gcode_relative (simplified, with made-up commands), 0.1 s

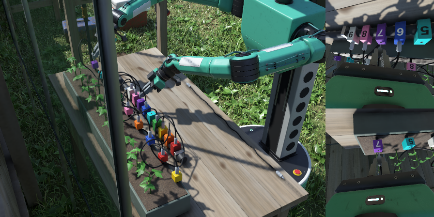R 814 -431 176, 70 14 -70, -19 98 0, 11. L 709 -115 102, 66 -28 -70, 39 92 0, 11. Base. Camera 1281 1196 1123, -36 -70 -61, -88 47 -1

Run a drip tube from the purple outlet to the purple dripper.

T1 G91 G1 X0.7 Y-0.5 Z-1.9 A0.0 B0.0 C0.0 S0.0
T2 G91 G1 X0.3 Y-0.9 Z-2.4 A0.0 B0.0 C0.0 S0.0
